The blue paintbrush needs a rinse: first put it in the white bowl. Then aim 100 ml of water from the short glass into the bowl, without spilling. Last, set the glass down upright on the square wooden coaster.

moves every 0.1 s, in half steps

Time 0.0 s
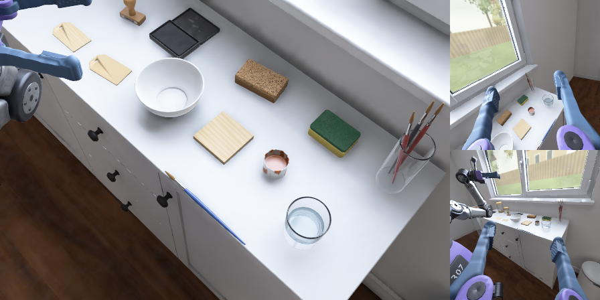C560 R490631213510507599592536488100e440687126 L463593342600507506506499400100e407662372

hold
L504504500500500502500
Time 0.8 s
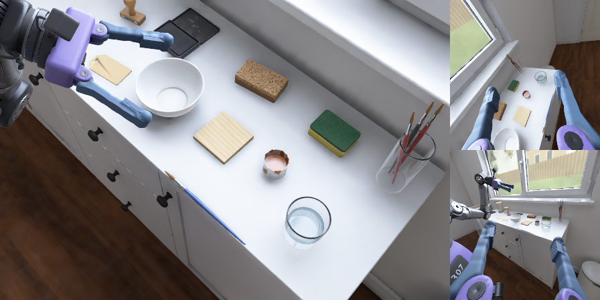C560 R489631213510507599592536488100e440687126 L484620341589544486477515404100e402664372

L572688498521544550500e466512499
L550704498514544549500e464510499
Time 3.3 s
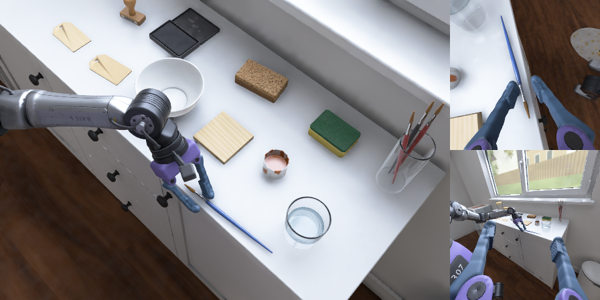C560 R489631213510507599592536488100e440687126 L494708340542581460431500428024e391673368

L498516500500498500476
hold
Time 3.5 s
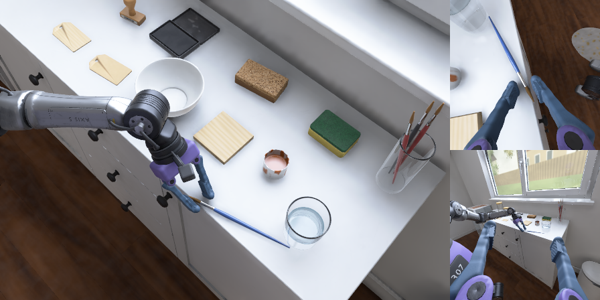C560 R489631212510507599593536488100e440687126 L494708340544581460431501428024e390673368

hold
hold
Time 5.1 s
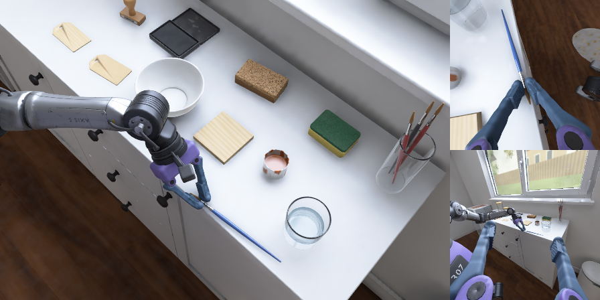C560 R490631213510507599592536488100e441687126 L494709340544581460431501427006e390673368

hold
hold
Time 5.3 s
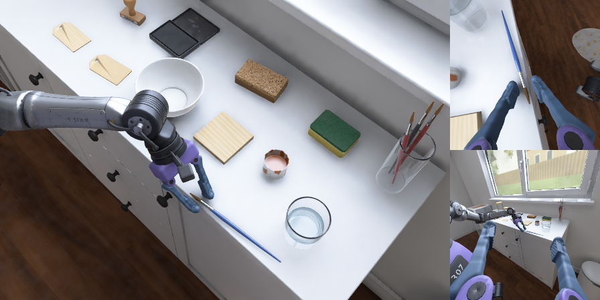C560 R489631213510507599592536488100e440687126 L494708339544581460431501427024e390673368

hold
L504500498500498502500
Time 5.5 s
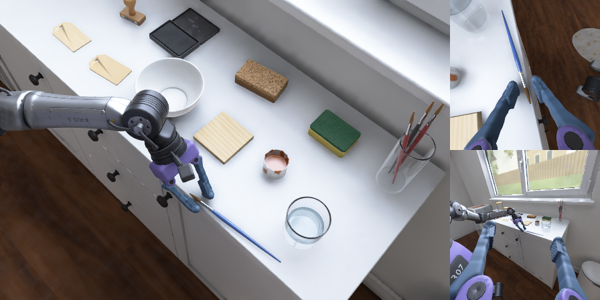C560 R489631213510507599592536488100e440687126 L494708339544581460432501427024e390673368

L509496493500496504500
L522488482500496502500
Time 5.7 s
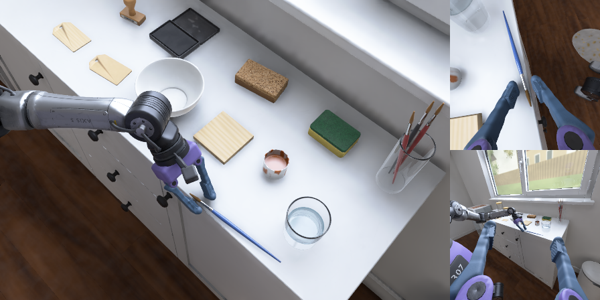C560 R490631213510507599592536488100e440687126 L495708338543581461433500426024e392673368

L536484473500494502500
L547488464500492502500
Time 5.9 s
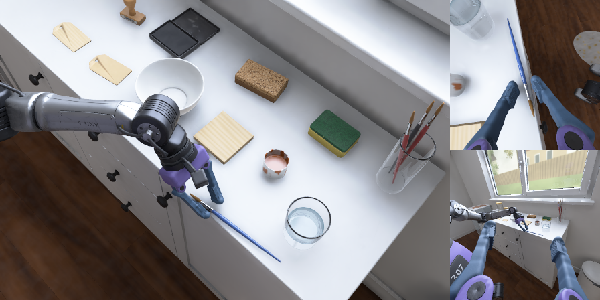C560 R489631213510507599592536488100e440687126 L500706335543582462435500424024e396673368

L551496459498492500500
L541498466
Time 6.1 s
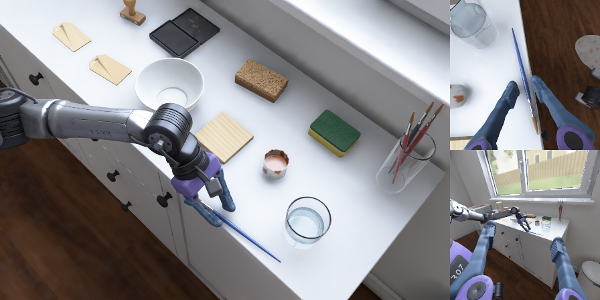C560 R490631213510507599592536488100e441687126 L505706330544582463437499423024e402675366

L528498475500496500500
L515500489
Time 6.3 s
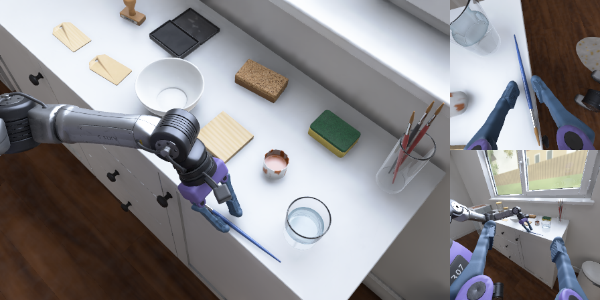C560 R490631213510507599592536488100e441687126 L508705328544582464438499422024e406676365

L504500498
hold
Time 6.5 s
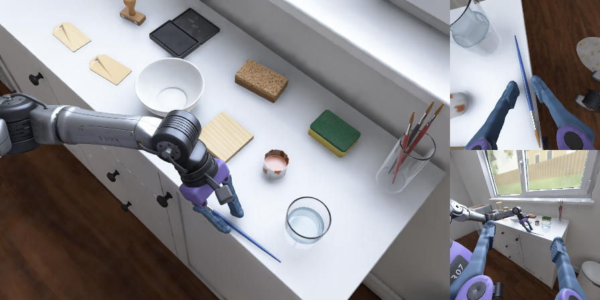C560 R490631213510507599592536488100e441687126 L508705328544582464438499422024e407677364

hold
L500504500
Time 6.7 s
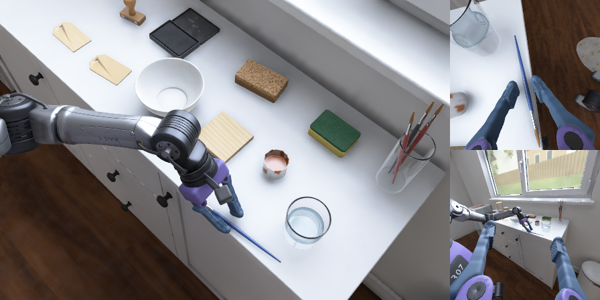C560 R490631213510507599592536488100e440687126 L508705328545582464438499422024e407677365

L500510500500500498500
L500514500
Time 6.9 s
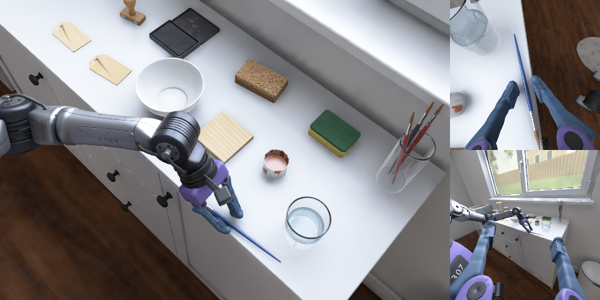C560 R490631213510507599592536488100e440687126 L508707328545581464438499422024e406677364

L500514500500500498500
L500514500500500498500
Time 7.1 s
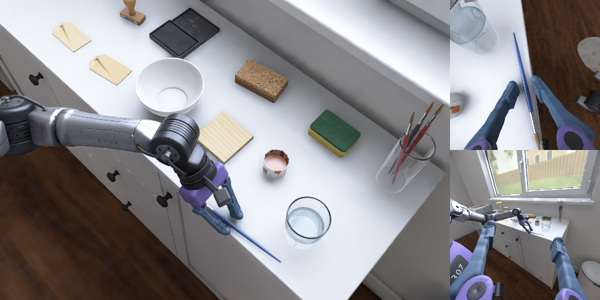C560 R490631213510507599592536488100e440687126 L508708328546581463438500422024e406678364

L500512500
hold
